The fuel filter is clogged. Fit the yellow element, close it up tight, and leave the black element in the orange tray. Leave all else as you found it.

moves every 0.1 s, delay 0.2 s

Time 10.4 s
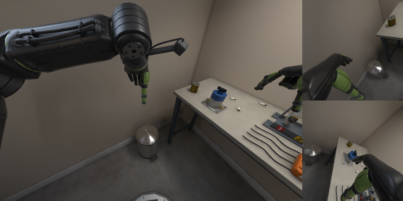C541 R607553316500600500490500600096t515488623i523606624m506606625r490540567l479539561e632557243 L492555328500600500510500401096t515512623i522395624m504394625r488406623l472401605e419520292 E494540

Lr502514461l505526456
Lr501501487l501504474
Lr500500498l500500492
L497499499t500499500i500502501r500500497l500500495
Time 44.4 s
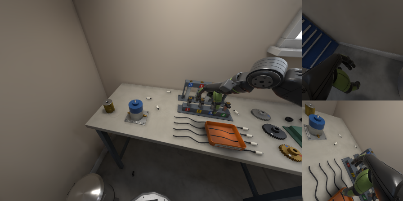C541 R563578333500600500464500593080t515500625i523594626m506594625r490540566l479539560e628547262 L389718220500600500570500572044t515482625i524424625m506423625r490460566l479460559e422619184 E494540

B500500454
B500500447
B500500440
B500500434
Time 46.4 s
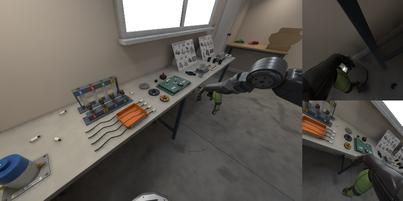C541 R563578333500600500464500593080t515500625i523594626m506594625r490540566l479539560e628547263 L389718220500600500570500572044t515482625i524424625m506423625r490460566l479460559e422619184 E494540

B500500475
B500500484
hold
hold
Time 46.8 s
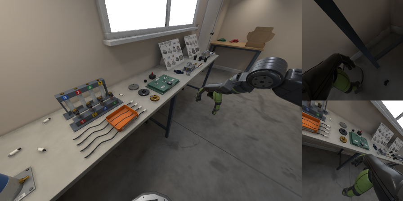C541 R563578333500600500464500593080t515500625i523594626m506594625r490540566l479539560e628547263 L389718220500600500570500572044t515482625i524424625m506423625r490460566l479460559e422619184 E494540

hold
hold
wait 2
R499503501e500503500 L500503500e500503500
R499507501e500507500 L500507500e500507500
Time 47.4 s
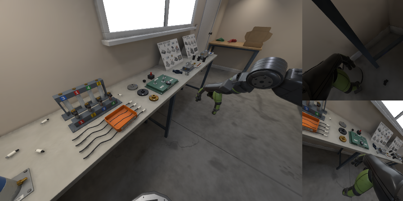C541 R563578333500600500464500593080t515500625i523594626m506594625r490540566l479539560e628547263 L389718220500600500570500572044t515482625i524424625m506423625r490460566l479460559e422619184 E494540

R499510501e500511500 L500510501e500511500
R500513501e500514500 L500513501e500514500
R500517501e500518500 L499517501e500518500
R500520501e500521499 L499520500e500521500
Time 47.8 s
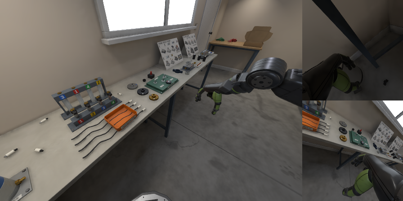C541 R563578333500600500464500593080t515500625i523594626m506594625r490540566l479539560e628548263 L389718220500600500570500572044t515482625i524424625m506423625r490460566l479460559e422620184 E494540

R499523500e500522499 L500523500e500522501
R499526500e501523499 L500526500e501523503
R499523501e500521499 L500523501e501522502
R500521502e500521500 L500521500e500521501
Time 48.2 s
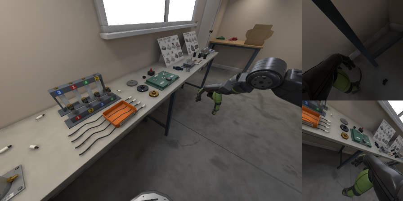C541 R563579333500600500464500593080t515500625i523594626m506594625r490540566l479539560e629549262 L389719220500600500570500572044t515482625i524424625m506423625r490460566l479460559e422620185 E494540

R499520501e500520500 L499520500e500520500
R499519501e500520500 L499518501e500520499
R499520501e500521500 L500520501e500521500
R500520501e500521500 L500520500e500521500
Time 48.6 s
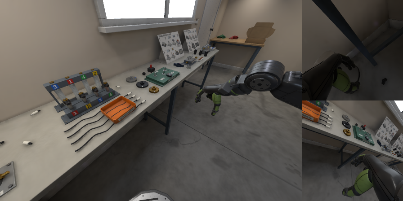C541 R563580333500600500464500593080t515500625i523594626m506594625r490540566l479539560e629549262 L389720220500600500570500572044t515482625i524424625m506423625r490460566l479460559e422621185 E494540

R500520501e500520500 L500520500e500520500
R499520501e500520500 L500520500e500520500
R499520501e500520500 L500520500e500520500
R499518501e500520500 L500518501e500520499
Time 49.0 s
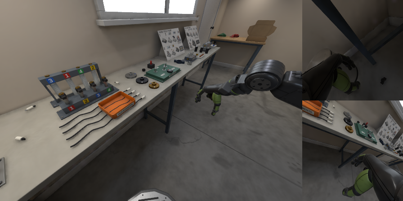C541 R563580333500600500464500593080t515500625i523594626m506594625r490540566l479539560e629549262 L389720220500600500570500572044t515482625i524424625m506423625r490460566l479460559e422621185 E494540

R500520501e500521500 L500520501e500521500
R500521501e500521499 L499521500e500521500
R500522501e500521499 L499522500e500521500
R499520501e500521500 L500520500e500521500
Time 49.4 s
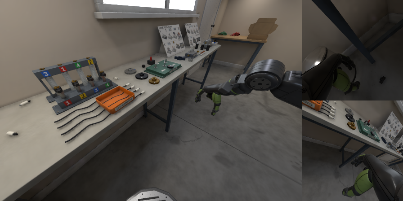C541 R563580334500600500464500593080t515500625i523594626m506594625r490540566l479539560e629549262 L389719220500600500570500572044t515482625i524424625m506423625r490460566l479460559e422621185 E494540

R499519501e500521500 L500519501e500520499
R499520501e500521500 L500520500e500520500
R500521501e500520499 L500521500e500520500
R500520501e500520499 L500520500e500520500
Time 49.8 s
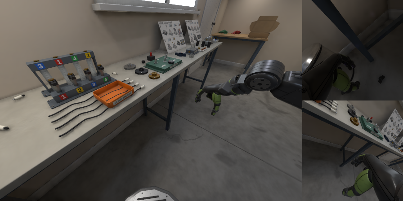C541 R563579334500600500464500593080t515500625i523594626m506594625r490540566l479539560e629549263 L389719220500600500570500572044t515482625i524424625m506423625r490460566l479460559e422620185 E494540

R499518500e500520500 L500518501e500519499
R499520500e500520500 L500519500e500520500
R499520501e500520500 L500519500e499520500
R500520501e500520500 L500520500e500520500
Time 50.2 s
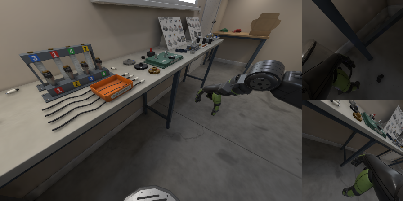C541 R563579333500600500464500593080t515500625i523594626m506594625r490540566l479539560e629549263 L389719220500600500570500572044t515482625i524424625m506423625r490460566l479460559e422620185 E494540

R500520501e500520499 L499520500e500520500
R500520501e500520499 L499520500e500520500
R499519501e500520500 L500519501e500520499
R499519501e500521500 L500519501e500520499
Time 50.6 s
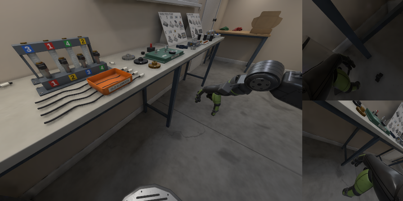C541 R563580334500600500464500593080t515500625i523594626m506594625r490540566l479539560e629549262 L389720220500600500570500572044t515482625i524424625m506423625r490460566l479460559e422621185 E494540

R500520501e500521500 L500520500e500521500
R500520501e500521499 L500521500e500521500
R499520500e500521499 L500520500e500521500
R499520500e500521500 L500520500e500520499
